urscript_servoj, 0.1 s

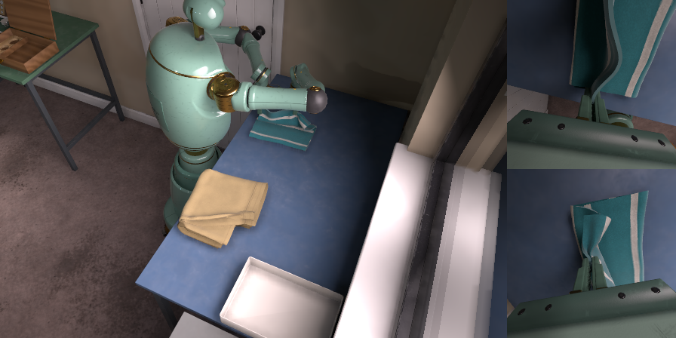R joints 108 45 -114 117 -117 84 -83, 430 -193 98, 0 0 -100, -76 -64 0, 5. L joints 82 -2 -95 105 108 -110 93, 308 -82 68, -1 -1 -100, -77 -64 1, 3. Torso joints 297. Base. Camera -404 -1280 1338, 31 55 -77, 87 -49 0
servoj([1.8767, 0.7802, -1.9904, 2.0397, -2.0374, 1.4716, -1.4536]) # right
rq_move(243) # right
servoj([1.4268, -0.0345, -1.6550, 1.8400, 1.8870, -1.9156, 1.6266]) # left
rq_move(249) # left
set_torso([0.297])
set_base([0.000, 0.000, 0.0000])

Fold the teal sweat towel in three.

servoj([1.8748, 0.7530, -1.9820, 2.0096, -2.0290, 1.4743, -1.4582]) # right
rq_move(240) # right
servoj([1.4553, -0.0079, -1.6455, 1.8561, 1.9180, -1.9246, 1.6187]) # left
rq_move(255) # left
set_base([0.000, 0.000, 0.0001])
